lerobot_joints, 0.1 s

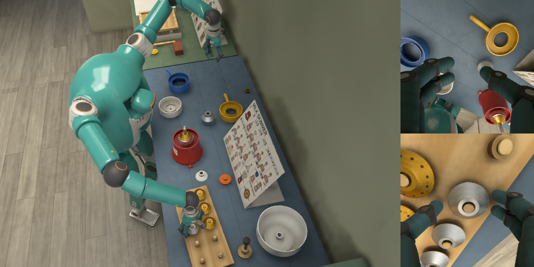R joints 85 56 -107 68 108 -58 134, 532 -349 38, -2 -1 -100, -35 -94 2, 64, tips 0 -41 146, 12 39 147, -12 40 146. L joints 116 108 -100 117 -71 91 4, 332 422 324, 0 1 -100, 91 -42 0, 33, tips 0 26 145, 12 -25 146, -12 -24 146. Torso joints 486. Base. Camera 862 -899 1470, -27 57 -78, 92 39 -4
{"right_j1.pos": 85.4, "right_j2.pos": 56.5, "right_j3.pos": -106.9, "right_j4.pos": 67.9, "right_j5.pos": 107.9, "right_j6.pos": -57.6, "right_j7.pos": 133.8, "right_grip.pos": 50, "right_thumb_x.pos": 0.0, "right_thumb_y.pos": -41.0, "right_thumb_z.pos": 145.7, "right_index_x.pos": 11.5, "right_index_y.pos": 39.3, "right_index_z.pos": 147.0, "right_middle_x.pos": -11.5, "right_middle_y.pos": 39.9, "right_middle_z.pos": 146.5, "left_j1.pos": 116.4, "left_j2.pos": 108.3, "left_j3.pos": -99.7, "left_j4.pos": 116.6, "left_j5.pos": -71.2, "left_j6.pos": 91.1, "left_j7.pos": 4.2, "left_grip.pos": 26, "left_thumb_x.pos": 0.0, "left_thumb_y.pos": 25.5, "left_thumb_z.pos": 145.0, "left_index_x.pos": 11.5, "left_index_y.pos": -24.5, "left_index_z.pos": 146.3, "left_middle_x.pos": -11.5, "left_middle_y.pos": -24.4, "left_middle_z.pos": 146.4, "t1.pos": 486.2, "forward.pos": 0.0, "left.pos": 0.0, "turn_left.pos": 0.0}

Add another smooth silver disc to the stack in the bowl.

{"right_j1.pos": 84.7, "right_j2.pos": 56.0, "right_j3.pos": -106.8, "right_j4.pos": 67.4, "right_j5.pos": 107.6, "right_j6.pos": -57.0, "right_j7.pos": 133.8, "right_grip.pos": 43, "right_thumb_x.pos": 0.0, "right_thumb_y.pos": -36.6, "right_thumb_z.pos": 145.8, "right_index_x.pos": 11.5, "right_index_y.pos": 34.9, "right_index_z.pos": 147.0, "right_middle_x.pos": -11.5, "right_middle_y.pos": 35.4, "right_middle_z.pos": 146.5, "left_j1.pos": 116.4, "left_j2.pos": 108.3, "left_j3.pos": -99.7, "left_j4.pos": 116.6, "left_j5.pos": -71.2, "left_j6.pos": 91.1, "left_j7.pos": 4.2, "left_grip.pos": 26, "left_thumb_x.pos": 0.0, "left_thumb_y.pos": 25.2, "left_thumb_z.pos": 145.2, "left_index_x.pos": 11.5, "left_index_y.pos": -24.5, "left_index_z.pos": 146.4, "left_middle_x.pos": -11.5, "left_middle_y.pos": -24.5, "left_middle_z.pos": 146.5, "t1.pos": 486.2, "forward.pos": 0.0, "left.pos": 0.0, "turn_left.pos": 0.0}
